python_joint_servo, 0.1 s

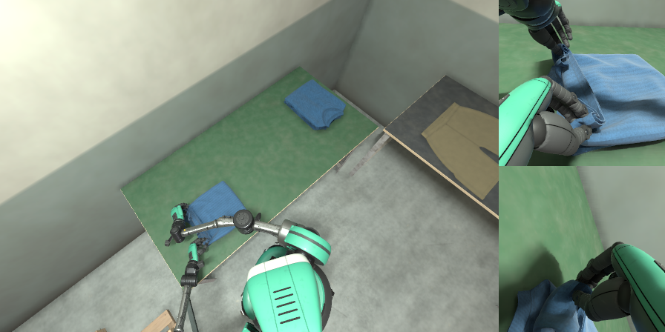R joints 87 -5 -86 38 24 -86 55, 696 -84 61, -2 -54 -84, 96 -25 14, 0, tips 14 44 123, 20 57 126, 5 56 125, -12 51 122, -28 53 109. L joints 98 49 -114 108 82 -7 54, 495 -5 57, -19 -68 -71, -93 35 -9, 0, tips 15 -43 123, 21 -57 126, 3 -55 125, -13 -51 121, -27 -53 109. Torso joints 210. Base. Camera 174 -9 1366, 24 -34 -91, -87 -50 -4
right.servo_j([1.519, -0.083, -1.510, 0.671, 0.427, -1.493, 0.959])
right.gripper.move(0.000)
right.move_thumb(0.014, 0.044, 0.123)
right.move_index(0.020, 0.057, 0.126)
right.move_middle(0.005, 0.056, 0.125)
right.move_ring(-0.012, 0.051, 0.122)
right.move_little(-0.028, 0.053, 0.109)
left.servo_j([1.715, 0.853, -1.987, 1.888, 1.425, -0.129, 0.942])
left.gripper.move(0.000)
left.move_thumb(0.015, -0.043, 0.123)
left.move_index(0.021, -0.057, 0.126)
left.move_middle(0.003, -0.055, 0.125)
left.move_ring(-0.013, -0.051, 0.121)
left.move_little(-0.027, -0.053, 0.109)
torso.move(0.210)
base.move(0.000, 0.000, 0.000)

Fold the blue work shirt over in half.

right.servo_j([1.517, -0.079, -1.514, 0.680, 0.421, -1.498, 0.965])
right.move_thumb(0.018, 0.063, 0.113)
right.move_index(0.020, 0.042, 0.119)
right.move_middle(0.004, 0.050, 0.122)
right.move_little(-0.027, 0.053, 0.109)
left.servo_j([1.719, 0.852, -1.990, 1.888, 1.435, -0.129, 0.934])
left.gripper.move(0.001)
left.move_thumb(0.018, -0.063, 0.114)
left.move_index(0.020, -0.042, 0.120)
left.move_middle(0.004, -0.049, 0.122)
